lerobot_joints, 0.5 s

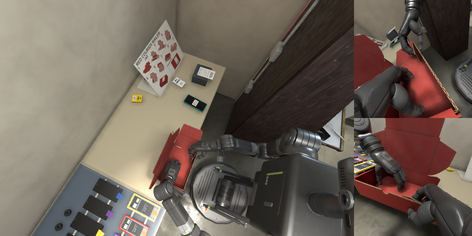R joints -7 8 -17 129 14 -70 29, 359 -62 899, 9 47 -88, 99 1 10, 13, tips 15 37 121, 20 62 123, 4 68 124, -12 66 122, -28 68 109. L joints 32 17 -30 91 62 -87 -50, 429 61 877, -3 -2 -100, -7 100 -2, 76, tips 15 -2 125, 21 -93 125, 4 -92 126, -13 -93 122, -28 -94 107. Torso joints 363. Base. Camera 411 135 1873, 14 -36 -92, -91 -40 2
{"right_j1.pos": -7.3, "right_j2.pos": 7.8, "right_j3.pos": -16.5, "right_j4.pos": 129.4, "right_j5.pos": 13.7, "right_j6.pos": -70.3, "right_j7.pos": 28.6, "right_grip.pos": 14, "right_thumb_x.pos": 15.2, "right_thumb_y.pos": 37.1, "right_thumb_z.pos": 121.4, "right_index_x.pos": 20.2, "right_index_y.pos": 62.3, "right_index_z.pos": 123.5, "right_middle_x.pos": 4.0, "right_middle_y.pos": 68.5, "right_middle_z.pos": 123.8, "right_ring_x.pos": -12.3, "right_ring_y.pos": 65.7, "right_ring_z.pos": 121.6, "right_little_x.pos": -27.8, "right_little_y.pos": 68.1, "right_little_z.pos": 108.9, "left_j1.pos": 31.7, "left_j2.pos": 16.9, "left_j3.pos": -30.0, "left_j4.pos": 90.6, "left_j5.pos": 61.7, "left_j6.pos": -87.4, "left_j7.pos": -49.6, "left_grip.pos": 79, "left_thumb_x.pos": 15.0, "left_thumb_y.pos": -1.6, "left_thumb_z.pos": 124.7, "left_index_x.pos": 21.3, "left_index_y.pos": -92.9, "left_index_z.pos": 125.4, "left_middle_x.pos": 3.9, "left_middle_y.pos": -91.9, "left_middle_z.pos": 125.5, "left_ring_x.pos": -12.7, "left_ring_y.pos": -93.4, "left_ring_z.pos": 121.6, "left_little_x.pos": -27.9, "left_little_y.pos": -94.3, "left_little_z.pos": 107.3, "t1.pos": 362.9, "forward.pos": 0.0, "left.pos": 0.0, "turn_left.pos": 0.0}

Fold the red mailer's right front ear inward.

{"right_j1.pos": -4.1, "right_j2.pos": 11.3, "right_j3.pos": -19.3, "right_j4.pos": 129.5, "right_j5.pos": 15.0, "right_j6.pos": -73.5, "right_j7.pos": 34.2, "right_grip.pos": 0, "right_thumb_x.pos": 16.9, "right_thumb_y.pos": 49.3, "right_thumb_z.pos": 118.1, "right_index_x.pos": 20.2, "right_index_y.pos": 53.4, "right_index_z.pos": 121.3, "right_middle_x.pos": 4.0, "right_middle_y.pos": 62.1, "right_middle_z.pos": 122.9, "right_ring_x.pos": -12.3, "right_ring_y.pos": 61.6, "right_ring_z.pos": 121.6, "right_little_x.pos": -27.8, "right_little_y.pos": 64.6, "right_little_z.pos": 108.9, "left_j1.pos": 31.3, "left_j2.pos": 16.7, "left_j3.pos": -30.7, "left_j4.pos": 88.6, "left_j5.pos": 60.8, "left_j6.pos": -86.8, "left_j7.pos": -50.4, "left_grip.pos": 85, "left_thumb_x.pos": 14.0, "left_thumb_y.pos": -2.6, "left_thumb_z.pos": 124.7, "left_index_x.pos": 21.2, "left_index_y.pos": -93.0, "left_index_z.pos": 125.3, "left_middle_x.pos": 1.9, "left_middle_y.pos": -106.9, "left_middle_z.pos": 125.5, "left_ring_x.pos": -12.7, "left_ring_y.pos": -93.6, "left_ring_z.pos": 121.6, "left_little_x.pos": -28.0, "left_little_y.pos": -94.3, "left_little_z.pos": 107.5, "t1.pos": 362.1, "forward.pos": 0.1, "left.pos": 0.0, "turn_left.pos": 0.0}
